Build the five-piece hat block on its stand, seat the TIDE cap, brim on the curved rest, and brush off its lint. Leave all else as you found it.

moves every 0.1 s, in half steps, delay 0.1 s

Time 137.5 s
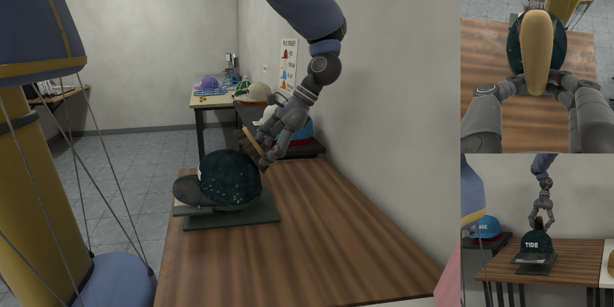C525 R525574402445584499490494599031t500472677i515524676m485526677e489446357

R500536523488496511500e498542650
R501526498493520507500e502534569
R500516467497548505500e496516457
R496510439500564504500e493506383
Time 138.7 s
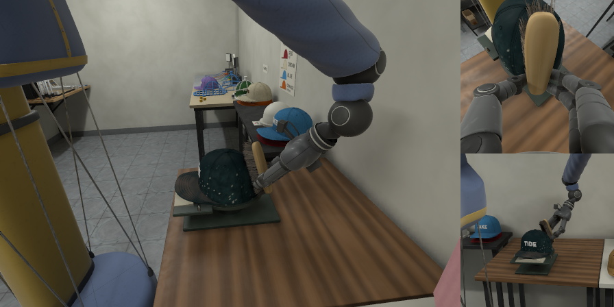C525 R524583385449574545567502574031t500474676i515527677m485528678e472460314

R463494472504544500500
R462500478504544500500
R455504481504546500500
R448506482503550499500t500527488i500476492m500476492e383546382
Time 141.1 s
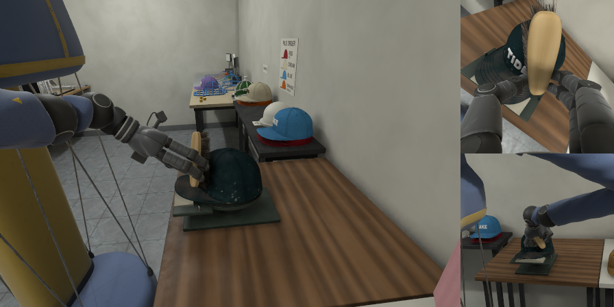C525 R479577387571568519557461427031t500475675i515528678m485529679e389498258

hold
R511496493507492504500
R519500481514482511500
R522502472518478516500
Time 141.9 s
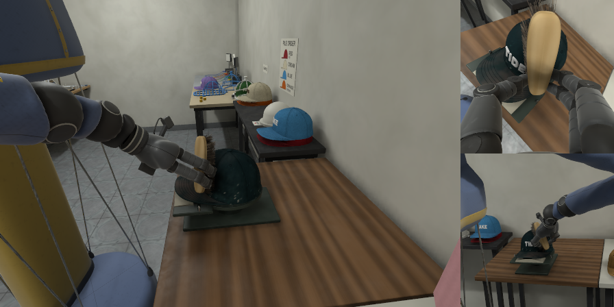C525 R484578381554571546576482437031t500475675i515527678m485529678e388478250

R555496473512448522500
R565508482507442516500e583488526
R568516486503438511500
R570520490500436507500
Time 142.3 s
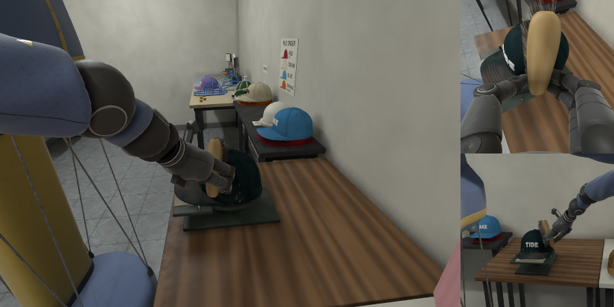C525 R493579376527571565593497465031t500475675i515527677m485529678e396475252

R566526496500436504500
R565520505497436501500
R563500513497440501500e653476595
R559482518496442500500
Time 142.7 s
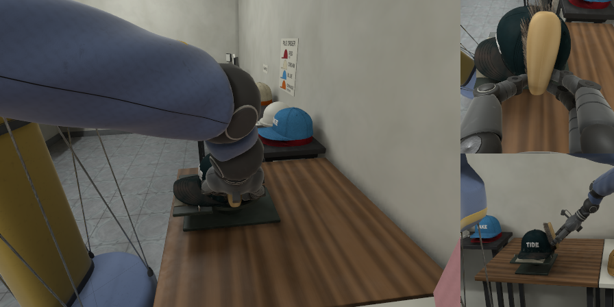C525 R505584374493571570600500510031t500474675i515527677m485528678e423476265

R551482525496446500500
R541490533496452500500
R534498536496454500500
R530500535494456499500
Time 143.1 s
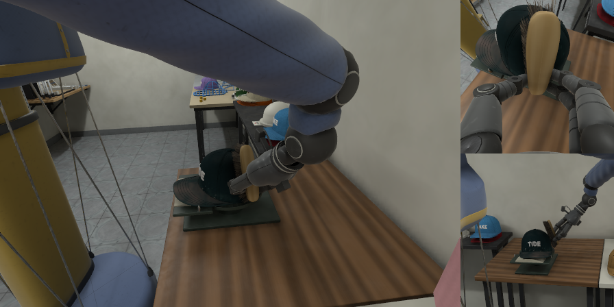C525 R517583378465571561587500549031t500474675i515527677m485528678e457467293

R531502538495456497500
R526502537495458497500e598466648
R522502540495458497500
R517502541493456496500
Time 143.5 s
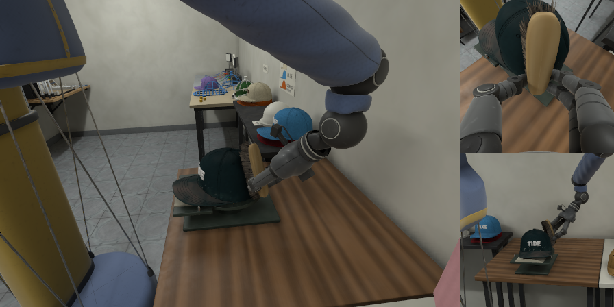C525 R523584383452572549571500571031t500474676i515527677m485528678e471462313

R514500542494456494500
R513490548494454494500t500528488i500478493m500477491
R510480551494450494500
R506474558495446492500
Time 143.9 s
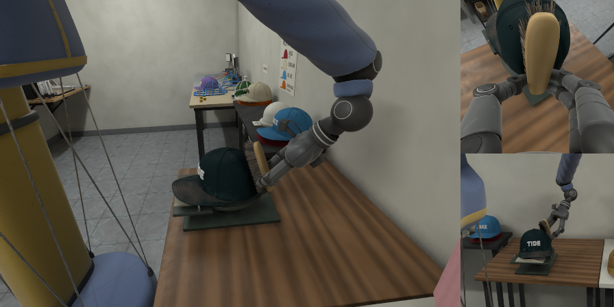C525 R527583391440575528542500591031t500474676i515527677m485528678e487454352

R495484561497442493500e523460667
R490494546496454495500
R492496505498498499500
R492500464499538502500e491520412
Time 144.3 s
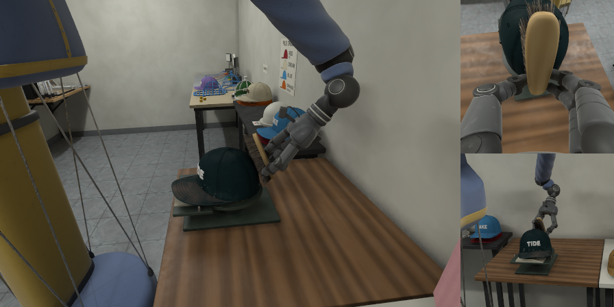C525 R529581400437578505510501600031t500474676i515527677m485528678e490448371

R483506444501554506500e480528362
R476508452504552505500
R474508458504548505500
R474510463502548504500
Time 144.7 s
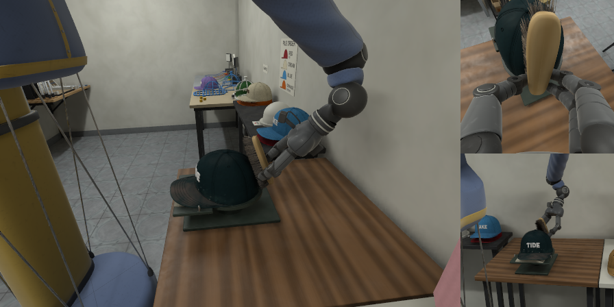C525 R527582392440576525539501592031t500475675i515527677m485528678e486451348

R472512466502548504500
R468512464503548502500
R466508464503546502500
R463506465503544502500
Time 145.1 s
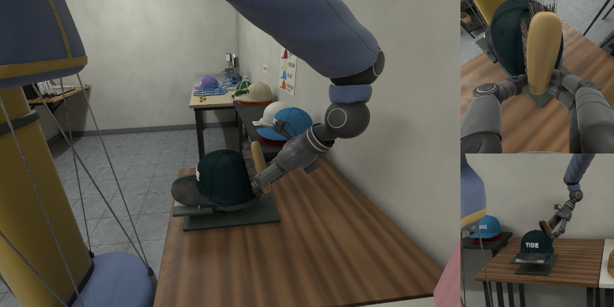C525 R523584384451573547571501571031t500475675i515528677m485529678e470461310

R460500470504544500500
R458488474503546499500
R458478474503546499500e385530379
R453480480503548499500e381524388
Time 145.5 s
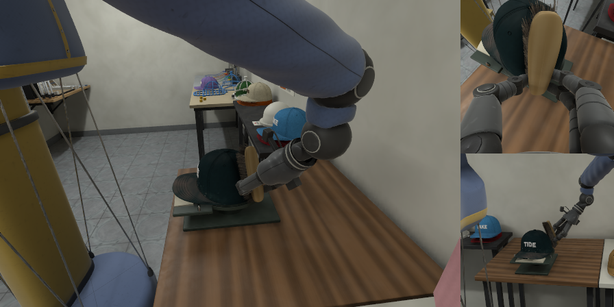C525 R516584377468572561589501545031t500475675i515528677m485529678e448468284

R448490489502552497500
R442494495501556498500
R438486497501560498500t500526490i500475492
R433482505502564497500
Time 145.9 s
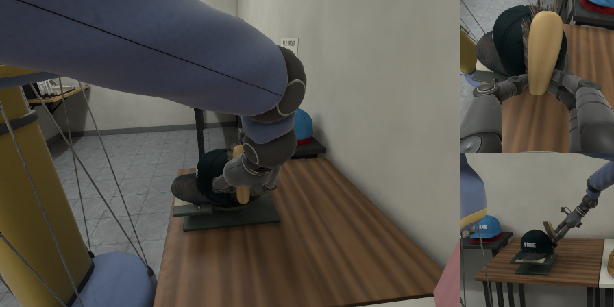C525 R507582375489573568599501515031t500475675i515528677m485529678e428472268

R430480510503566495500
R429478515501564494500e375498443
R431466520499562490500e392488454
R438462527496560483500
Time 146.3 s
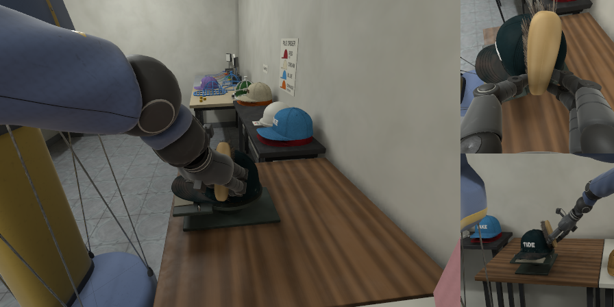C525 R493579376526573564594498465031t500475675i515528677m485529678e395473251

R450472535489552479500
R459486540484546476500
R467496538482536477500
R473500532481528481500
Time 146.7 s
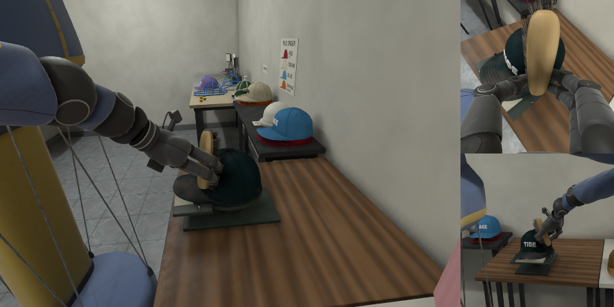C525 R484575382556571543574481436031t500474676i515527678m485528678e389480251

R481500526482522484500
R482500524482522484500
R481502523483520485500e500574533
R486502515489514491500
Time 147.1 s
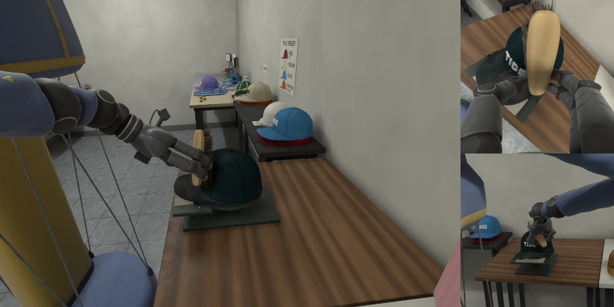C525 R480575386568569524560465429031t500474676i515527678m485528678e390494257

hold
R499496502
hold
R497494501
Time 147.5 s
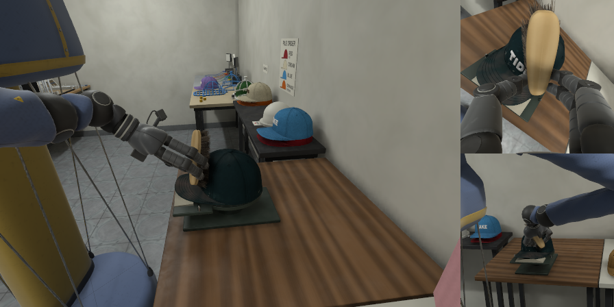C525 R479576387571568519557461427031t500474676i515527678m485528678e390497259

R484484492
R469476485497496498500
R468478487479480496500
R478488493460462496500
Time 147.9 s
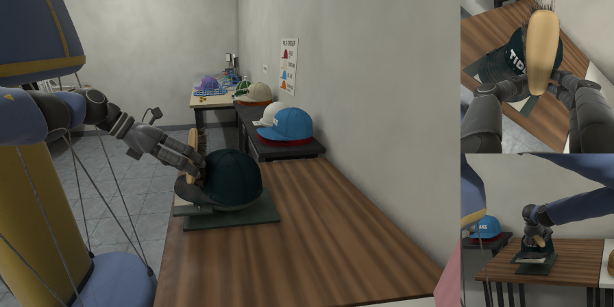C525 R475573385571568519558459430031t500474676i515527678m485528678e386494256

R488496497451452495500
R491498499449448494500e520458487
R489498498450446497500t500528488m500478493e522458488
R489496498450444497500e521460489
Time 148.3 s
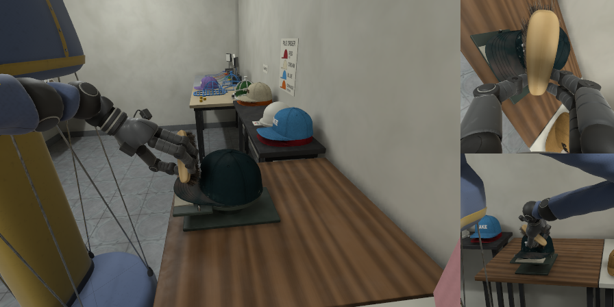C525 R472572384567572519573438472031t500474676i515527678m485528678e390488254

R488498497451444495500e520464494
R487498499451444495500
R489498498453444496500
R491500499454442498500
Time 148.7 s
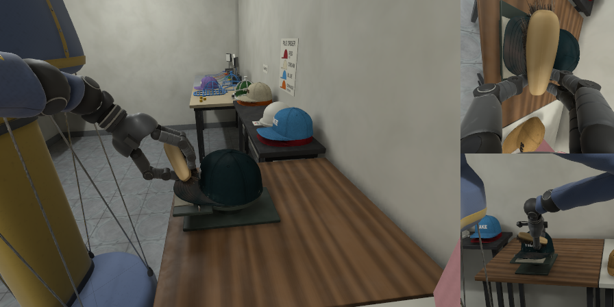C525 R470572383562576519572435526031t500474676i515527678m485528678e395482254

R491500499455440496500
R492500497455440496500
R491500499457440497500e528472501
R493500500458440495500e530470505
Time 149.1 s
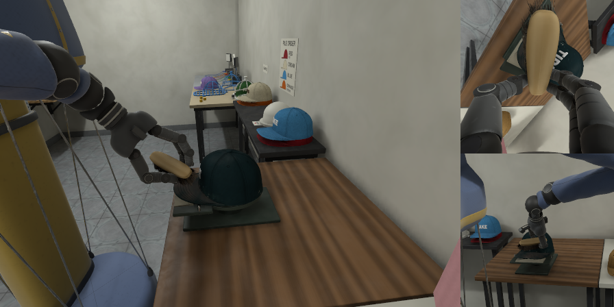C525 R469573383556580519548449572031t500474676i515527678m485528678e400478254

R493500500460440496500
R493502500462440497500
R491506499464444497500
R487516499469450497500
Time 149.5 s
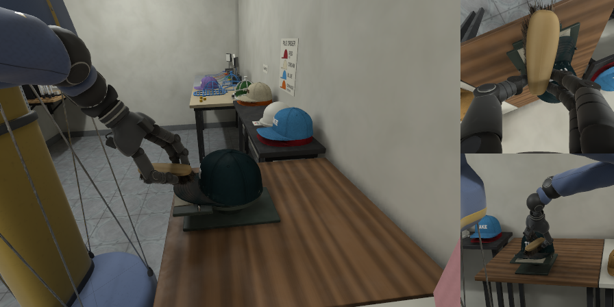C525 R467574382550584520508473596031t500474676i515527678m485528678e406475256

R488536497482470498500
R491552499
R493548500
R496532502
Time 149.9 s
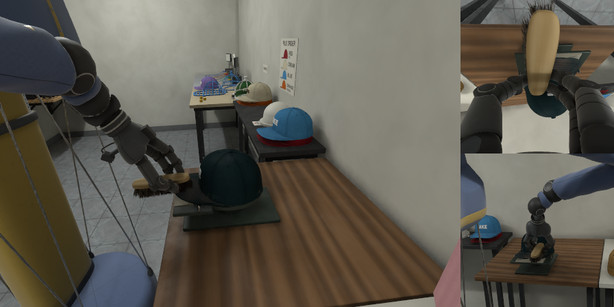C525 R465583381548586519490484598031t500474676i515527678m485528678e404479256

R499520502
R498512503
hold
R499498502498500499500
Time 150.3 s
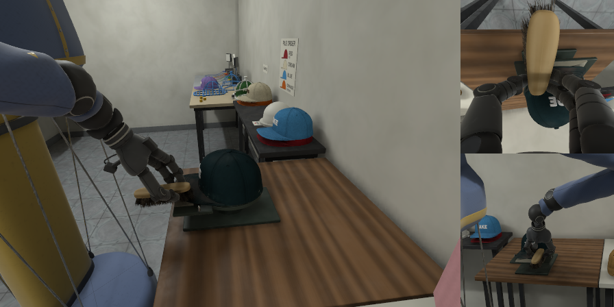C525 R465587381548586519490483598031t500474676i515527678m485528678e402481256

hold
hold
R495496527493500500500e542508524
R491494549484500499500e589524553
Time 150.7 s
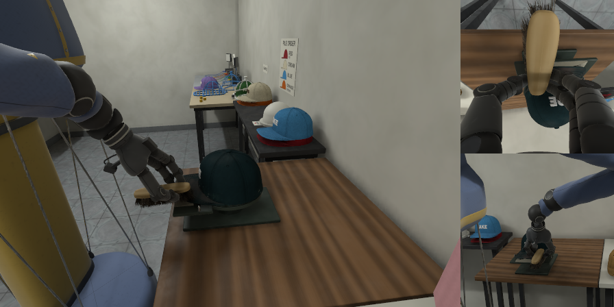C525 R465587381548586519490484598031t500474676i515527678m485528678e406482258

R492494559482500498500e608530572
R493496552482500498500
R493498552484500499500
R498496534487500499500
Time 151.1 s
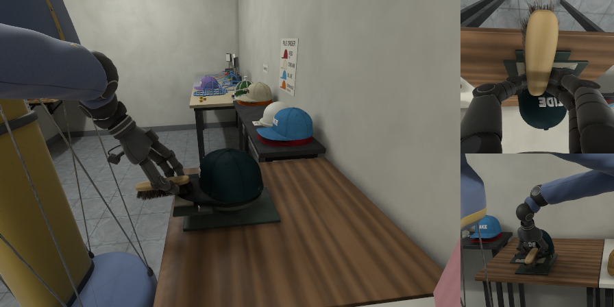C525 R463586391549587509490495599031t500473676i515526677m485527678e428488274

Ri500478492m500478492
R499498502
hold
hold
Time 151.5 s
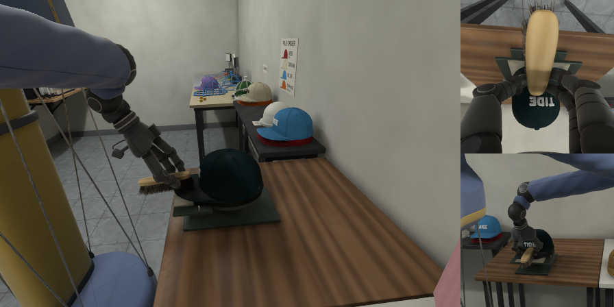C525 R463585394549587506490499599031t500473676i515526677m485527678e434489279

R496500510497500501500
R496502518494500501500
R497502527493500500500
R495502530491500499500e580494576
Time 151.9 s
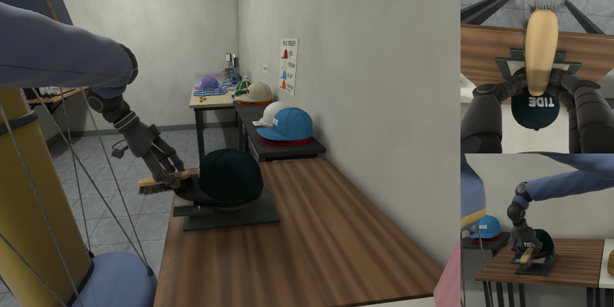C525 R463586395549587505489500599031t500473676i515526677m485527678e438490283

R495502527491502499500e596474588
R496502528491502499500e601458598
R493502534492500502500e611432614
R494502529492500502500e615404629
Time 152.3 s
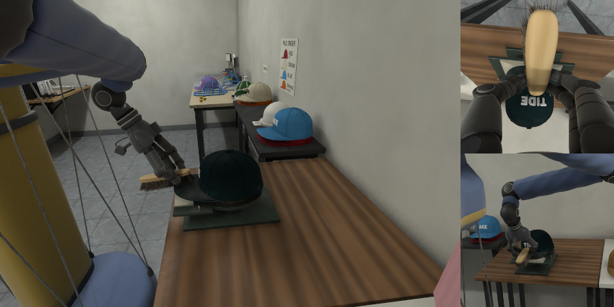C525 R463586401550587500490505599031t500473676i515526677m485527678e462482307

R497502520490502501500e608396640
R497502520488502500500e589414645
R496504526488500500500e571430643
R495506527488500500500e556442641
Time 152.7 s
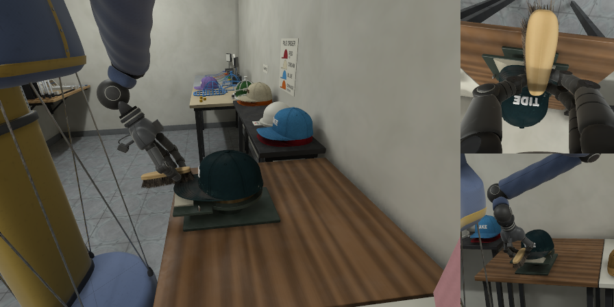C525 R462587405551586495490511599031t500473676i515526677m485527678e482464338

R493506526490502501500e541450631
R492506528490502501500e529458627
R490508531488500500500e525464631
R489510533488500500500e515470632
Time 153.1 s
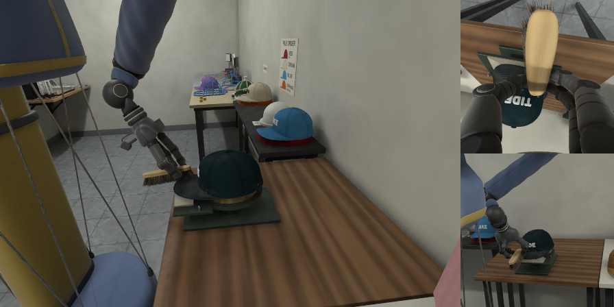C525 R462588410551585489490518598031t500473676i515526677m485527678e489455368

R493502515496502500500e510462575
R500494488503502502500e503460483
R504490467510500504500e498468402
R503490457512500503500e493480359
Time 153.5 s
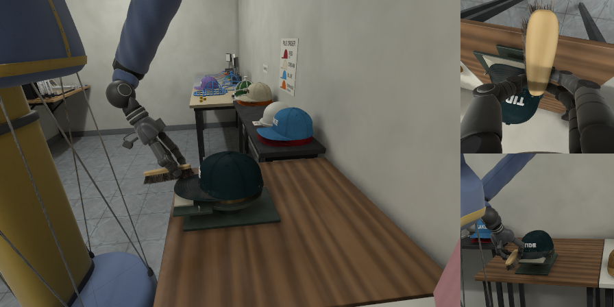C525 R462588411551585488491520598031t500473676i515526677m485527678e490448372

R502490454515500502500e482482333
R503492457515500502500e469482323
R503494462513500501500
R502496466512500500500
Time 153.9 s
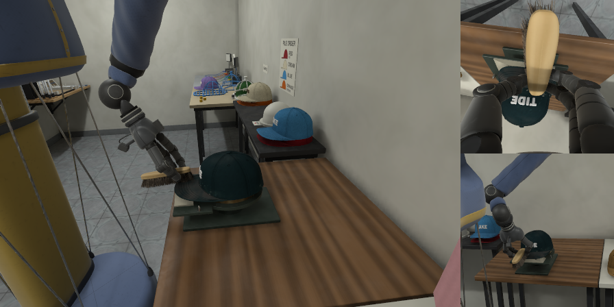C525 R463586403550587496490510599031t500474676i515527677m485527678e487445349

R502498466513500501500
R501498465513498501500
R503500462513498501500e406494319
R504502463513500501500e402498343
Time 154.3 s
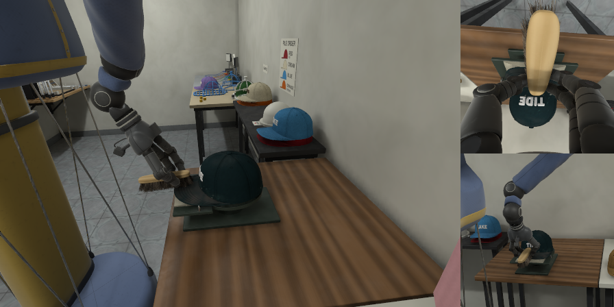C525 R463586396549587503490501600031t500474676i515527677m485528678e475444316

R505502465513500501500
R505504465512498500500
R507508459513498501500
R506512449516498501500e380512376
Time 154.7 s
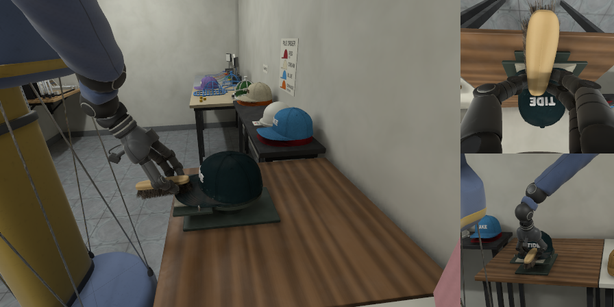C525 R464586387548587513490491599031t500474676i515527677m485528678e452444283

R505514447516500501500e376518385
R501514453514500500500e382528403
R500510474e407536430
R500502500e451536472
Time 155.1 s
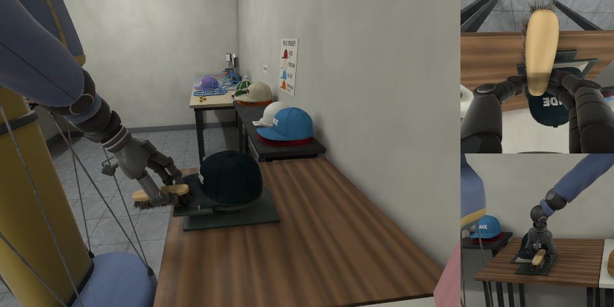C525 R464588378547585523491479597031t500474676i515527677m485527678e430449264

R500496526491500499500e508528510
R499492547485500498500e563516551
R498490560480500497500e603506581
R495492558482500498500e610498599
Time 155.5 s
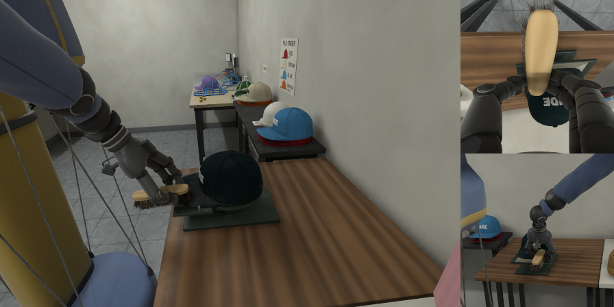C525 R464587383548586518490485598031t500474676i515527677m485527678e440452272

R494496551482500498500e610498604
R492498542484500499500e602498613
R492500542485500498500e603500626
R492500542485500498500
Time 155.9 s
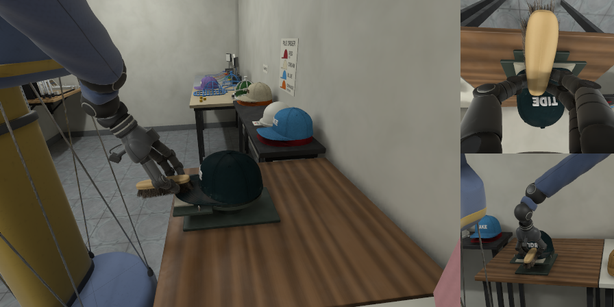C525 R463586392549587509490496599031t500474676i515527677m485527678e461451294

R495502542485500498500
R495504542484502499500
R496504540484502499500
R497504543485502498500
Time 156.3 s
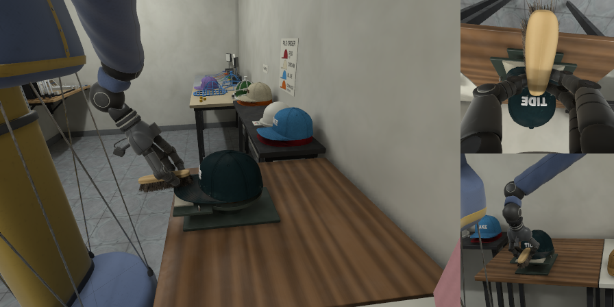C525 R463586399549587501489505599031t500474676i515527677m485527678e479453326

R494506543485502498500
R493508545485502498500
R493510545483500497500e534504660
R490510543485500498500e524488661
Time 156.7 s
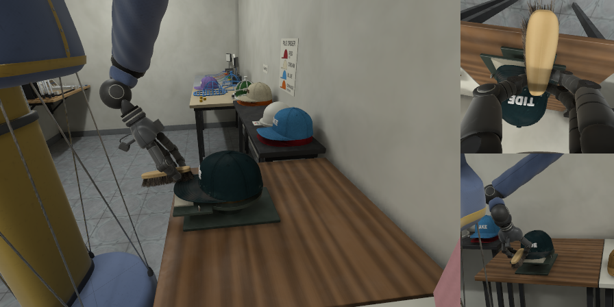C525 R462587407550586492490515598031t500474676i515527677m485527678e488455358

R488510538487500499500e515478646
R492504521e504478588
R497498501498502499500e506474525
R502494482504502500500e504468474
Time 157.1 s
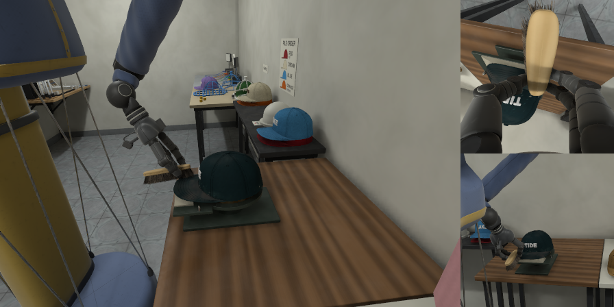C525 R461589413551585486490522597031t500474676i515527677m485527678e490451379

R500492477508500503500e502462452
R497492479506500501500e503474450
R494494487504500500500e500488455
R493496496e500498467
